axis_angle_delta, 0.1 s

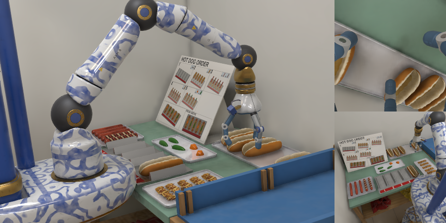R 558 -100 99, -2 0 -100, 0 100 0, 94, tips 0 -55 146, 48 27 146, -47 28 147. Base. Camera -298 -1445 609, 40 89 -24, 90 -43 -9

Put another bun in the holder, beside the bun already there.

position: 4.0 -2.9 0.1; rotation: -0.29 -0.96 0.00 0.6; gripper: 9.4; thumb: 0.0 0.0 0.0; index: 0.0 0.0 0.0; middle: 0.0 0.0 -0.1
base: 0.0 0.0 0.0
